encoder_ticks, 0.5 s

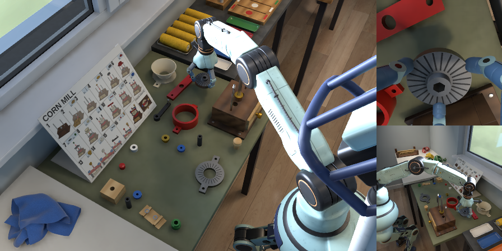R joints 58 55 52 10 68 112, 335 -569 72, 0 0 -100, -99 -12 0, 69, tips 0 -42 146, 37 21 146, -37 21 146. Torso joints 188. Base. Camera 277 570 1190, 7 -62 -78, -99 -11 0
2706,2676,2636,2158,2816,3323,69,0,-42,146,37,21,146,-37,21,146,188,0,0,2048

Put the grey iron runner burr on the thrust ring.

2732,2563,2603,2156,2966,3237,54,0,-12,136,-1,-1,129,0,-1,129,188,0,0,2048
